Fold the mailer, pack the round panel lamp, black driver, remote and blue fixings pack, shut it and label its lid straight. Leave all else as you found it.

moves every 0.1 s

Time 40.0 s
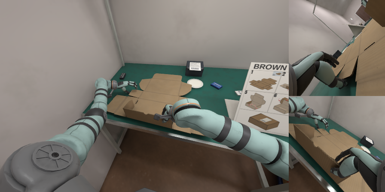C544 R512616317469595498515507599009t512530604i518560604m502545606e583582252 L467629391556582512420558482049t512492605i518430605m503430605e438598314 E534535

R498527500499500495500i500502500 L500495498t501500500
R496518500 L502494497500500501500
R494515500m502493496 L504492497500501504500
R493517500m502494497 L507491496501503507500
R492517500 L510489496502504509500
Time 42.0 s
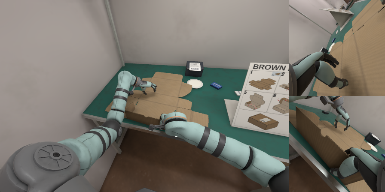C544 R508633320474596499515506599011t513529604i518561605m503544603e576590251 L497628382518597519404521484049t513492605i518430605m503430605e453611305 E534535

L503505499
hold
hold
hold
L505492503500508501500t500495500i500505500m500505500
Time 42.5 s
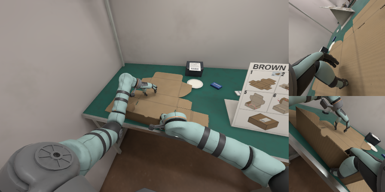C544 R508633320474596499515506599011t513529604i518561605m503544603e576590251 L499630382519596519404522483049t513491605i518430605m503430605e453612304 E534535

L507486507500514502500
L499482506500513502500i500505500m500505500
L488482504501510502500t500496500i500505500m500505500
L481484504501508503500t500496500i500505500m500505500
L479487506500508503500t500496500i500505500m500505500
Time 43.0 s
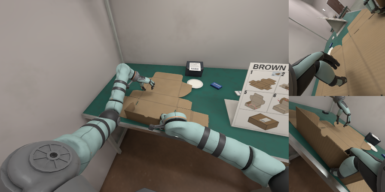C544 R508633320474596499515506599011t513529604i518561605m503544603e576590251 L494622386518597516402517504034t513485605i518439605m503438605e452602313 E534535

L479491506500508503500t500496500i500505500m500505500
L481494505501506503500t500495500i500504500m500505500
L484497504501504502500t500495500i500505500m500505500
L488498502t500495500i500505500m500506500
L491498498501502502500t499495500i500505500m500506500
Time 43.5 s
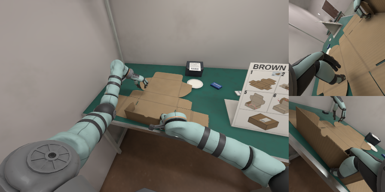C544 R508633320474596499515506599011t513529604i518561605m503544603e576590251 L485620388516598515402514513019t513478605i517446605m503446606e448596317 E534535

L493497495502503504500t499495500i500505500m500506500
L494497493502504505500t500495500i500505500m500506500
L494497492502504505500t500495500i500505500m500506500
L494497493503504504500t500494500i500505500m500506500e500503498
L494497493502504504500t500494500i500505500m500506500
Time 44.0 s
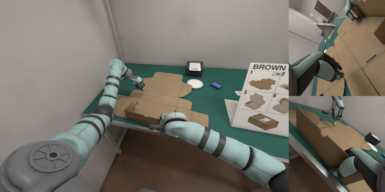C544 R509633320474596499515506599011t513529604i518561605m503544603e576590251 L481620385509598519402505521003t513470605i517453606m503455606e446597316 E534535

L497497495t500494500i500506500
L499497498500501501500t500494500
L500498499t500494498i500504498m500502498
L500499499t501485494i499511496m501504497
Lt502482492i499513495m501505497
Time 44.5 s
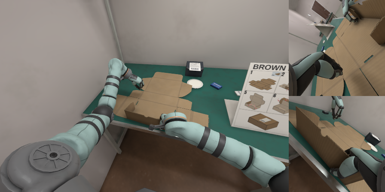C544 R509633320474596499515506599011t513529604i518561605m503544603e576590251 L481619384508598519403503522000t512463604i518458606m504460604e445597316 E534535

Lt502485494i499511496
Lt501497499i498503499m500501500
Lt500501500i498499500m499499500
Lm499499500
Lt501497499m499500500
Li500501500m500501500
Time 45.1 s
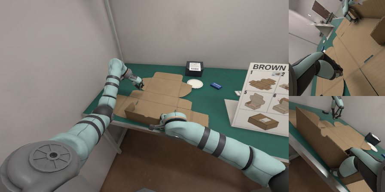C544 R509633320474596499515506599011t513529604i518561605m503544603e576590251 L481619384508598519403503522000t512466604i518460605m503459605e445597316 E534535

Lt501496499m501501500
Lt501497499
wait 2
Lt500497499
hold
Rt500508498m500495501
R499505496t502520493i500492499m500491499 L496497502498495495500t500500499i500498500m500497500
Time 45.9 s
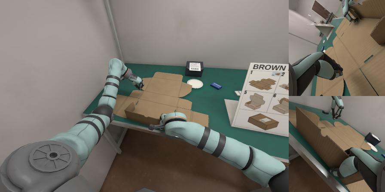C544 R509633320474596499515506599011t513529604i518561605m503544603e576590251 L481619384508598519403503522000t512465604i518458605m504459605e445597316 E534535

R500499497t504532483i499483495m501487496 L491495506495489489500t500511501i501487502m500489501
R501498498t506537476i499479493m502484493 L488495508494486486500t500520500i501477501m500480501
Ri500486495m502483492 L488494509494485486500t501520500i500477501m500479500
Rt505538476m503481491 L489494508493485486500i499483499
L489494508493485485500i499494498
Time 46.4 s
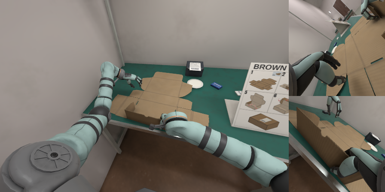C544 R509632319473596498515506599003t514532604i517551603m503545605e577590251 L476617389528595512404528496037t512485604i519435607m504437605e442598315 E534535

R500494499500501502500 L488495508493485485500t500502500
R500486499500501503500 L488496508494485486500
R501480498501500503500 L488498508494485486500
R501478498501500503500e506490503 L487502508494485485500
R501479498501500503500m502480489 L486510507495488488500
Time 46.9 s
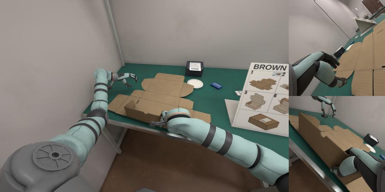C544 R509625319470595499515506599003t515532604i518551603m503544605e579587251 L469616394551585511421551465040t512487604i518435605m504434605e439600313 E534535

R501479499501500503500t504537476 L486519507496492492500
R500479499501500504500t501531482i499492497m502484491 L488524505498495496500
R500480499t498527485i500495498m501486492 L491526503
R501485498501500502500m501486493 L494519501500499500500
Rt498530483i500492497m501485492
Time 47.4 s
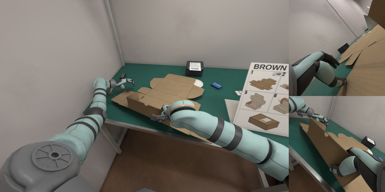C544 R509616319466594501515504599003t517532604i517553603m503543605e581583252 L464628398557581512429556457039t513486604i518435605m504434605e437597314 E534535

Rt499533480i500488495m501484490
Rt500536477i500485494m501482489
R500498499500501501500t499536476
Rt499536477i499487495 L500495498t499503501
R500498498500500501500t497530483i499492497m501484491 L499490498
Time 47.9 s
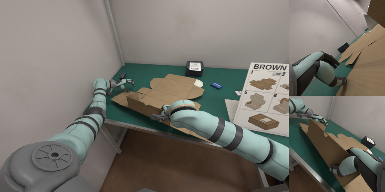C544 R509615319466594501516505599002t517532604i518552603m504543605e581583252 L463628398557582512429556457039t513486604i518435605m504434605e437597314 E534535

R501498499500497501500t496527486i500495498m501485492 L498487498t500503501
R502498500500495501500t496530484i500492498m501484491 L498487498t500501500
R503497500500493501500t495527486i500494498m501485492 L499487498t500499500
R503497500500492501500 L499486498
R503497500500493501500 L498486498
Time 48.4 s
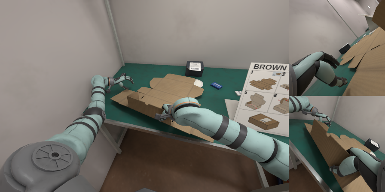C544 R510615320465594497506505600003t517532604i517553603m504543606e583583252 L462622398556582513429556457041t512488605i518435605m504434605e436597314 E534535

R503497500501493500500 L498487497
R502497500500492500500 L497488495500498500500
R502497499500492501500 L497489493500497500500
R503497499500492501500t493526486m501485491 L498493491501496500500e504514490
R503497500500492500500 L498497488501495500500
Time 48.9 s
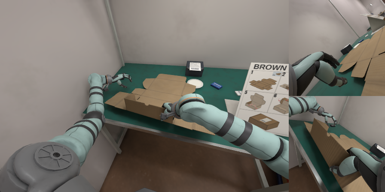C544 R511614320466594493491505599003t517532604i517553603m504543606e585582251 L461617396555582515431556454040t513487605i518435605m504434605e436602311 E534535

R502497500500495500500 L499498490500496500500
hold
L500498498
L500498499500500499500
hold
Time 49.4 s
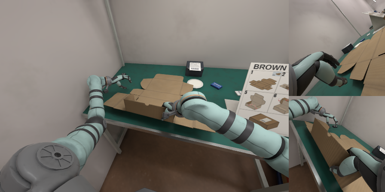C544 R511614320466594491487505599003t517532604i517553603m503543606e585581251 L460617394555582517433556451040t513487605i518435605m504434605e436606308 E534535

R500498498502499500500t492526486i501493498m501484490
R500497497505498500500
R501496497506497500500t493529484i501491497m501483489
R501496498506496500500t494532481i500488496m501482488
R500496498506497501500t492529483i500491497m501483489
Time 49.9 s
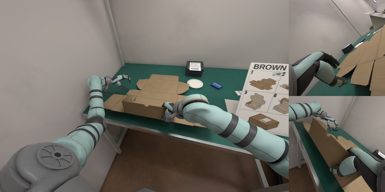C544 R512613320467594497483497598003t516532604i517553603m504543606e586583250 L460617394555581517433556451040t513487605i518435605m504434605e436606308 E534535

R500496498507497501500t491526486i500494498m501484490
R500497498505498500500
R500498498502499500500t492529484i501491497m501483489
Rt491526486i501493498
Rt491527485
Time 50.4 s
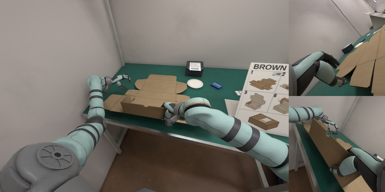C544 R511612320467594503480490597003t516532604i518553603m504543606e587585248 L460617394555581517433556451040t513487605i518435605m504434605e436606308 E534535

Rt493532481i500489496m501481487
Rt494536477i499486495m502480486 L498506497
Rm502479486 L495517496499501500500
L495522496
Rt493532480i501489495m502480486 L498521496499501500500
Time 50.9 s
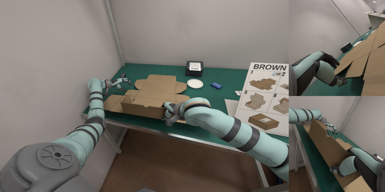C544 R511612320467594503480490597003t515532604i516553603m503543605e587585248 L459624393556581516433556451040t513487605i518435605m504434605e435606307 E534535

Rt490526486i501494498m502482489 L503514496499501500500
Rt490527485m502482488 L509506496
Rt492531482i501491497m502481487 L513502495
Rt494534479i500487496m502480486 L514500495
R500507498500499499500t494536477i500486495m502479485 L511499497
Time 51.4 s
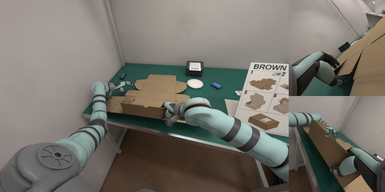C544 R512613320467594503480490597003t515532604i517553604m503543605e587585248 L463629392556582515432555451040t512487605i518435605m504434605e438608305 E534535

R499519499501499497500 L507498498
R499526499501499495500 L505497499t501499499
R499528498501498494500 L505497499
R499527498501498495500 L506497499
R500527499501498495500 L506496499t502499500
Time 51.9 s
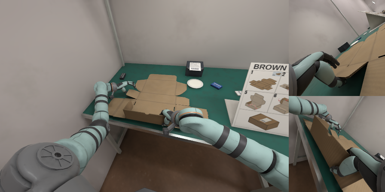C544 R511627320475597503477491597003t515532604i517553603m503543605e584591247 L466629392556582515432555451040t512487604i518435605m504434605e440609305 E534535

R500521499501499496500 L505495498
R500511498 L504494498
R500506498m502478484 L503494498t502499500
R500508498 L503494498
R500508498 L502496498
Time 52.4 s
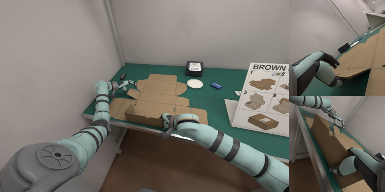C544 R512633321478597505477490597003t516532604i517553603m503542605e582594246 L468627392556582515432555451040t513487604i518435605m504434605e440609306 E534535

Rt503537475i500485494m502484491
hold
Lt501500501
R499508498
hold
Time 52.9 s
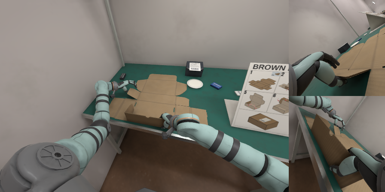C544 R512633321478597505476490597001t518533604i517553603m503542605e582594247 L468627392556582515432555451040t513487605i518435605m504434605e440609306 E534535

L502497500501501502500t501503500i500496500m500496500
L507493501502505506500t501504500
L512489500504510511500t501505500
L515488497506513516500
L517487494507515518500t500501500
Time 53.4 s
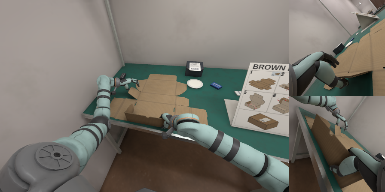C544 R512633321478597505476490597001t518533604i517553603m503542605e582593247 L473624392544589513419546464050t514493605i518431605m504431605e441606309 E534535

L518489493507516519500e509490510
L517491492507516519500e511491509
L518493492507515519500t499499500
L519494492506514517500t499498499
L518495492503510509500
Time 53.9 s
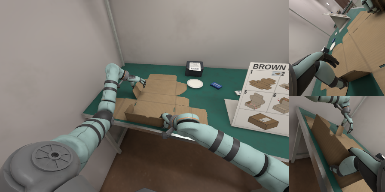C544 R511633321478597505476490597001t518533604i517553603m503542605e582593247 L481620388515597517401516495050t513493605i518431605m504430605e445602313 E534535

L518496493
L520499494500498498500t499498500
L522503495500494496500t500497500
L522507495499492496500
L520510496500492497500
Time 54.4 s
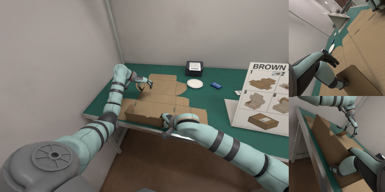C544 R511633321478597505476490597001t518533604i517553603m503542605e582593247 L492622385516597518402518491049t512492604i518431605m504430605e450605310 E534535

L516513497500492497500t500497500
L511515498500492497500
L508514498500494497500t500497501
L505511499500495498500t501498501
hold
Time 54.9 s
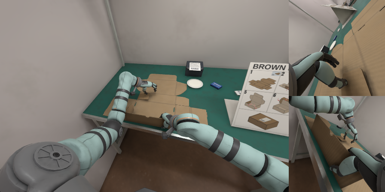C544 R511633321478597505476490597001t518533604i517553603m503542605e582593247 L498629384518596520405522479047t512490605i518431605m504430605e453611305 E534535

L500501499
hold
Lt502500500
L499499500500501500500t502496500i500504500m500504500
L496493500500504500500i500505500m500505500
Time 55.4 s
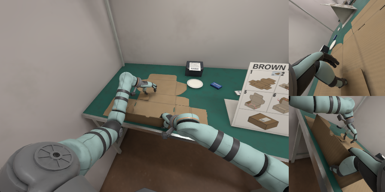C544 R511633321478597505476490597001t518533604i517553603m503542605e582593247 L498629384517596520404521479043t512488605i518433605m504432605e453611305 E534535

L492486500500506501500t501496500i500505500m500505500
L486483501500507502500t500496500i500505500m500505500e496489510
L482484502500508503500t500496500i500505500m500505500
L480486503500508503500t500496500i500505500m500505500
L479488503500508503500t500495500i500505500m500505500
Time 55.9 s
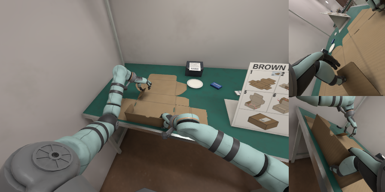C544 R511633321478597505476490597001t518533604i517553603m503542605e582593247 L489621385516597518402517493029t513482605i518440605m504440605e449606310 E534535

L478492503500507503500t500495500i500505500m500505500
L480496503500506502500t500495500i500506500m500505500
L484498503t500495500i500506500m500505500
L488499501500502501500t500495500i500506500m500505500
L492498497501502503500t500494500i500506500m500505500
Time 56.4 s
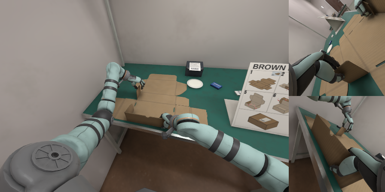C544 R511633321478597505476490597001t518533604i517553603m503542605e582593247 L480620386514598517401514501014t513475605i518449606m504448605e444601313 E534535

L494498494502503505500t500494500i500506500m500505500
L494497493502504505500t500494500i500506500m500505500
L494497492501504505500t500494500i500506500m500505500
L495497492502504504500t500494500m500505500
L496498494502504504500t500496499i499503499m500501499
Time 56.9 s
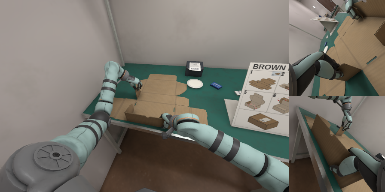C544 R511633321478597505476490597001t518533604i517553603m503542605e582593247 L477619383507598520401505509001t512468605i518456606m504454606e441602312 E534535

L497498496t503480491i498513494m500506496
L499498498t506467480i497522487m500511493
Lt508461473i498527482m501514491
L500499500t509463474m501514492
Lt509462474i497527483
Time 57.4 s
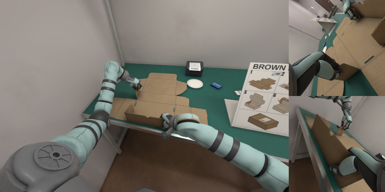C544 R511633321478597505476490597001t518533604i517553603m503542605e582593247 L477619382506598520401503510000t511465604i518458605m504455604e440602312 E534535

hold
Lt508463475
hold
L500498497501501500500
L499496493503502499500e501506496
L497494489506503499500e498511491
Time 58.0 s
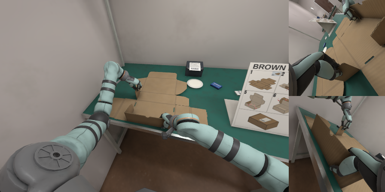C544 R511633321478597505476490596001t518533604i517553603m503542605e582593247 L477619381507597522401504512000t512465604i518458605m506455604e440604311 E534535

L495494485509503499500e493514486
L494495481510504499500e491517482
L494498478511505498500e493520478
L494502477512506498500
L494506477512506499500
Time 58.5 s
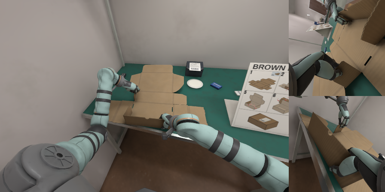C544 R511633321478597505475490596002t518532604i517551603m503541604e582594247 L474617372511590542402503520000t512465604i518457606m506456604e436614300 E534535

L495508477512505499500
L495510479511503498500t509463475i497529482
L495515481510501497500e509522467
L496519484509501497500e513520468
L496521487508501498500t508463475i497529482e513516470
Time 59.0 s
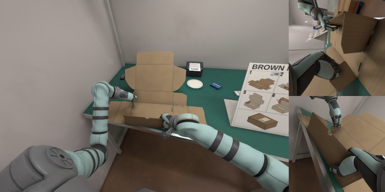C544 R511633322478597505476490596002t518532604i517552603m503542605e582594248 L471621362517577561403502524000t511465604i517456606m506456604e438625284 E534535

L498523492506500499500e511513474
L499523496504500499500e505509479
L500518501
hold
hold
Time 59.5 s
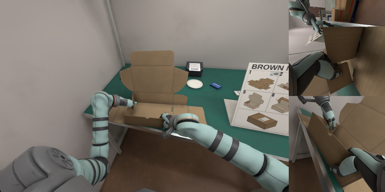C544 R511633322478597505476489596002t518533604i517552603m503542605e582594249 L471625358519571568403502524000t512465604i518456606m506456603e441629275 E534535

R501502502 L496506501500496500500e496502491
R501497501 L493503495502492499500e492504480
R503496496499501500500 L498501492502495499500e492503482
R505497488500502500500 L505500489500500500500e491501489
R508497478500504500500e513504489 L511499482499503500500e488500490
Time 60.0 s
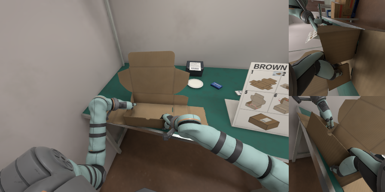C544 R512632318478598504477491597002t517533604i518552603m503543606e584594244 L470625353514568572402502517000t512465604i518456606m506456604e437630265 E534535

R511497472500505500500e516505485 L516499479499505500500e486499489
R512498471500505500500 L518500479500505500500e486498490
R511499472499505500500 L518502479499505500500e493500490
R511500473499505500500 L518502479499506500500
R511500474499505500500 L518502481499506500500e496500493
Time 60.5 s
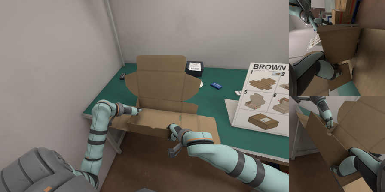C544 R518632304479597507486490598002t517533604i518552603m502543606e593598236 L479625342520568570403502526000t512465604i518456606m506456604e432631260 E534535

R509499478499504500500 L514501484499505500500e492498496
R506499484499503500500t502536476m502482489 L511502488e493498498
R504499493 L512504494499502500500e501500500
R502498500 L513506499
R502498502 L510505501
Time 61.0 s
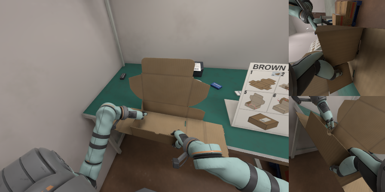C544 R522632298479598507490491599002t518533604i518552603m504543606e596600232 L486626338524568569405503530000t512465604i518456606m506456604e431631259 E534535

hold
hold
hold
R500498500t501528485i499489496m501486492 L501506499502501499500
Rt500511496i500496499m500495498 L501508498506501498500e500501486
